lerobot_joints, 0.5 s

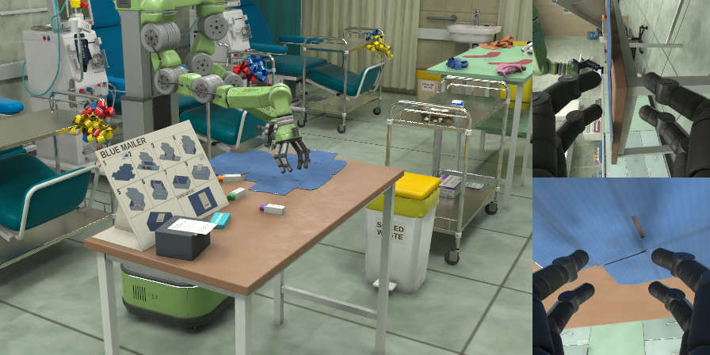R joints 6 16 57 25 20 -94 -43, 681 -293 60, 31 -18 -93, 42 91 -3, 57, tips 19 -37 147, 18 36 146, -18 36 147, -18 -36 146. L joints 48 -23 66 16 129 -151 -65, 362 194 2, 25 -96 -11, -3 11 -99, 38, tips 18 27 146, 18 -27 146, -18 -27 146, -18 27 146. Torso joints 684. Base. Camera 1568 -2400 794, -41 86 -32, 90 43 0
{"right_j1.pos": 5.6, "right_j2.pos": 15.7, "right_j3.pos": 57.0, "right_j4.pos": 24.8, "right_j5.pos": 19.5, "right_j6.pos": -93.8, "right_j7.pos": -42.6, "right_grip.pos": 46, "right_thumb_x.pos": 18.6, "right_thumb_y.pos": -37.4, "right_thumb_z.pos": 146.5, "right_index_x.pos": 18.4, "right_index_y.pos": 36.1, "right_index_z.pos": 146.4, "right_middle_x.pos": -18.4, "right_middle_y.pos": 35.8, "right_middle_z.pos": 146.6, "right_ring_x.pos": -18.4, "right_ring_y.pos": -36.3, "right_ring_z.pos": 146.3, "left_j1.pos": 47.6, "left_j2.pos": -22.7, "left_j3.pos": 66.1, "left_j4.pos": 15.9, "left_j5.pos": 128.8, "left_j6.pos": -151.2, "left_j7.pos": -64.8, "left_grip.pos": 30, "left_thumb_x.pos": 18.4, "left_thumb_y.pos": 26.9, "left_thumb_z.pos": 146.4, "left_index_x.pos": 18.4, "left_index_y.pos": -26.9, "left_index_z.pos": 146.3, "left_middle_x.pos": -18.4, "left_middle_y.pos": -26.9, "left_middle_z.pos": 146.3, "left_ring_x.pos": -18.4, "left_ring_y.pos": 26.8, "left_ring_z.pos": 146.3, "t1.pos": 683.8, "forward.pos": 0.0, "left.pos": 0.0, "turn_left.pos": 0.0}

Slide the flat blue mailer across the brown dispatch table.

{"right_j1.pos": 12.0, "right_j2.pos": 37.4, "right_j3.pos": 31.6, "right_j4.pos": 18.6, "right_j5.pos": 6.9, "right_j6.pos": -71.3, "right_j7.pos": -44.0, "right_grip.pos": 47, "right_thumb_x.pos": 18.6, "right_thumb_y.pos": -37.8, "right_thumb_z.pos": 146.6, "right_index_x.pos": 18.4, "right_index_y.pos": 37.3, "right_index_z.pos": 146.6, "right_middle_x.pos": -18.4, "right_middle_y.pos": 36.9, "right_middle_z.pos": 146.4, "right_ring_x.pos": -18.4, "right_ring_y.pos": -37.5, "right_ring_z.pos": 146.8, "left_j1.pos": 47.6, "left_j2.pos": -22.7, "left_j3.pos": 66.1, "left_j4.pos": 15.8, "left_j5.pos": 128.9, "left_j6.pos": -151.3, "left_j7.pos": -64.8, "left_grip.pos": 30, "left_thumb_x.pos": 18.4, "left_thumb_y.pos": 27.1, "left_thumb_z.pos": 146.5, "left_index_x.pos": 18.4, "left_index_y.pos": -27.2, "left_index_z.pos": 146.4, "left_middle_x.pos": -18.4, "left_middle_y.pos": -27.2, "left_middle_z.pos": 146.4, "left_ring_x.pos": -18.4, "left_ring_y.pos": 27.1, "left_ring_z.pos": 146.4, "t1.pos": 683.8, "forward.pos": -0.1, "left.pos": 0.0, "turn_left.pos": 0.0}
